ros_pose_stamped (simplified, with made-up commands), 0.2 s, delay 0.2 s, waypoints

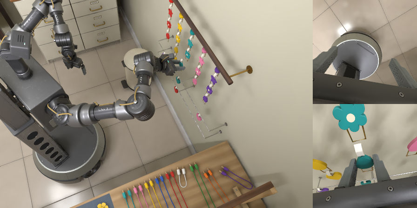R 682 -439 1008, 82 -33 -47, -38 -93 0, 33. L 330 121 746, 0 0 -100, 39 -92 0, 110. Base. Camera -25 -883 2085, 36 30 -88, 70 -71 4
right_pose: {position: {x: 0.6818, y: -0.4394, z: 1.0083}, orientation: {x: 0.841, y: -0.164, z: 0.506, w: 0.100}}
right_gripper: {position: 0.0334}
left_pose: {position: {x: 0.3300, y: 0.1207, z: 0.7458}, orientation: {x: 0.980, y: 0.199, z: 0.000, w: 0.000}}
left_gripper: {position: 0.1100}
base: {forward: 0.0000, left: 0.0000, turn_left: 0.000}

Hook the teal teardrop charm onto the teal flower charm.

right_pose: {position: {x: 0.7063, y: -0.4495, z: 1.0026}, orientation: {x: 0.842, y: -0.162, z: 0.506, w: 0.099}}
right_gripper: {position: 0.0322}
left_pose: {position: {x: 0.3306, y: 0.1202, z: 0.7453}, orientation: {x: 0.980, y: 0.199, z: 0.000, w: 0.001}}
base: {forward: 0.0000, left: 0.0000, turn_left: 0.001}
